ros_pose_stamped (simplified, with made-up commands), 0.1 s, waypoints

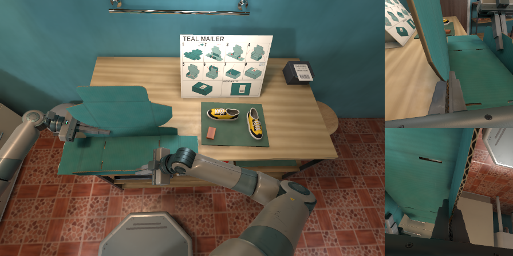R 393 -46 43, 6 70 -71, -100 -1 -9, 2. L 572 105 61, -2 -94 -35, -100 -1 6, 2. Base. Camera 190 -222 830, 45 -5 -89, -3 -100 4
right_pose: {position: {x: 0.3930, y: -0.0458, z: 0.0426}, orientation: {x: -0.668, y: 0.638, z: 0.240, w: 0.297}}
right_gripper: {position: 0.0025}
left_pose: {position: {x: 0.5721, y: 0.1048, z: 0.0613}, orientation: {x: 0.594, y: -0.567, z: 0.388, w: 0.420}}
left_gripper: {position: 0.0025}
base: {forward: 0.0000, left: 0.0000, turn_left: 0.000}

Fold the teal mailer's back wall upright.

right_pose: {position: {x: 0.3935, y: -0.0458, z: 0.0417}, orientation: {x: -0.667, y: 0.638, z: 0.242, w: 0.299}}
right_gripper: {position: 0.0000}
left_pose: {position: {x: 0.5699, y: 0.1047, z: 0.0568}, orientation: {x: 0.582, y: -0.577, z: 0.399, w: 0.410}}
left_gripper: {position: 0.0011}
base: {forward: -0.0001, left: 0.0007, turn_left: 0.000}
